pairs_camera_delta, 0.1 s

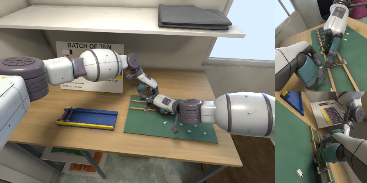R 129 91 766, 7 30 95, -75 -61 25, 0, tips 44 96 117, 40 135 150, 7 50 80. L 63 44 813, -5 83 56, -100 -5 -2, 4, tips 24 -39 134, 27 -71 136, 9 -56 79. Base. Head 0 46. Camera 631, 0 -70 -71

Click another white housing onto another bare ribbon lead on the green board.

R: position x=+3 y=+12 z=+11 rotation rx=-2.4 ry=+2.7 rz=-2.6 thumb thumb_x=+0 thumb_y=+0 thumb_z=+0 index index_x=+5 index_y=-20 index_z=+5 middle middle_x=+0 middle_y=+0 middle_z=+0 | L: position x=+0 y=+1 z=+3 rotation rx=-0.1 ry=+0.0 rz=+0.0 grip=-4 thumb thumb_x=+2 thumb_y=-9 thumb_z=-4 index index_x=+1 index_y=+6 index_z=-2 middle middle_x=+0 middle_y=+0 middle_z=+0 | base forward=+0 left=+0 turn_left=+0.0
